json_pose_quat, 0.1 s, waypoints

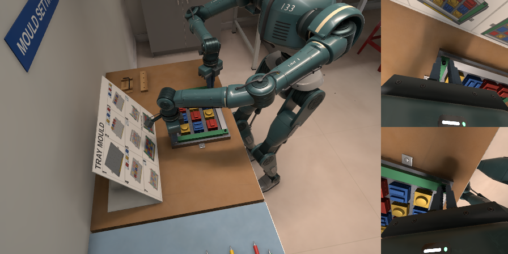R 328 -109 50, 0 0 -100, -96 -29 0, 9. L 602 110 54, 0 -1 -100, -15 -99 1, 17. Base. Camera 750 720 832, -22 -61 -76, -91 41 -6
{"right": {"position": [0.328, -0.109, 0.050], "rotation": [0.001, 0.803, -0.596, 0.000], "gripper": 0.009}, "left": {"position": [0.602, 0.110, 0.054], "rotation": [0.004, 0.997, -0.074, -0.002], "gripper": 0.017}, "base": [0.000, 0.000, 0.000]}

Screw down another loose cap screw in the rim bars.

{"right": {"position": [0.328, -0.109, 0.051], "rotation": [0.002, 0.802, -0.597, -0.001], "gripper": 0.000}, "left": {"position": [0.601, 0.111, 0.054], "rotation": [0.001, 0.959, 0.282, -0.002]}}
